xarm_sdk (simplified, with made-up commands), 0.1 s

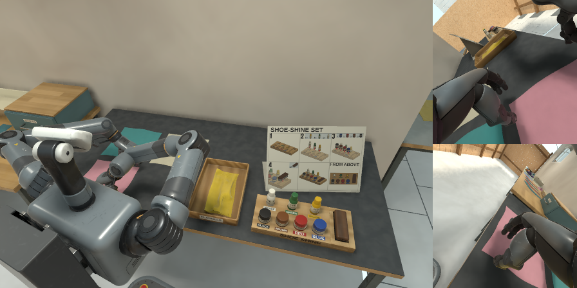R 271 247 60, 0 3 -100, -17 98 3, 51, tips 17 13 124, 27 80 125, 6 81 125, -13 40 67. L 471 285 59, -1 -3 -100, -17 99 -3, 55, tips 17 -11 124, 27 -83 124, 6 -83 125, -13 -40 67. Base. Camera -182 -542 994, 66 35 -66, 44 -90 -3
right.set_servo_cartesian([270.9, 246.5, 59.7, 178.4, 0.4, -170.1])
right.set_gripper_position(452)
right.move_thumb(16.5, 13.0, 123.6)
right.move_index(26.6, 80.2, 124.6)
right.move_middle(5.6, 80.7, 124.6)
right.move_ring(-13.1, 40.2, 67.1)
left.set_servo_cartesian([471.2, 284.5, 58.7, -178.4, -0.8, -170.2])
left.set_gripper_position(490)
left.move_thumb(16.8, -10.7, 123.6)
left.move_index(26.8, -82.5, 124.5)
left.move_middle(5.6, -82.6, 124.6)
left.move_ring(-13.1, -40.4, 66.8)
base.move(0.0, 0.0, 0.0)

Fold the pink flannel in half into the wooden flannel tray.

right.set_servo_cartesian([263.9, 268.8, 40.2, 178.1, 0.6, -170.2])
right.set_gripper_position(458)
right.move_thumb(16.6, 13.1, 123.5)
right.move_index(26.8, 80.7, 124.6)
right.move_middle(5.6, 80.2, 124.6)
right.move_ring(-13.1, 40.2, 67.2)
left.set_servo_cartesian([464.7, 305.8, 39.6, -178.6, -0.8, -170.2])
left.set_gripper_position(492)
left.move_thumb(17.0, -10.2, 123.6)
left.move_index(27.0, -83.1, 124.5)
left.move_middle(5.6, -83.2, 124.5)
left.move_ring(-13.1, -39.9, 66.8)
